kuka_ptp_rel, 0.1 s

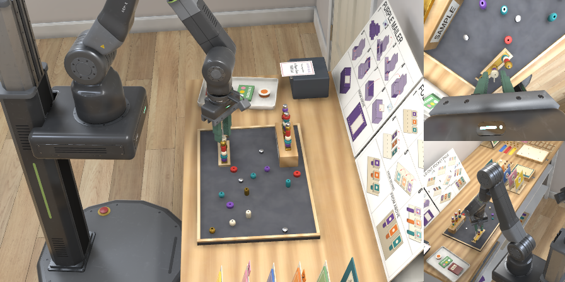R joints 5 38 111 0 31 29, 422 -98 79, 0 0 -100, -57 -82 0, 27. Torso joints 488. Camera 597 -1517 1244, -11 76 -64, 99 9 -6

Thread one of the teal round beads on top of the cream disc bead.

PTP_REL {A1 0.25, A2 -1.58, A3 -0.68, A4 -0.02, A5 2.27, A6 -0.23}
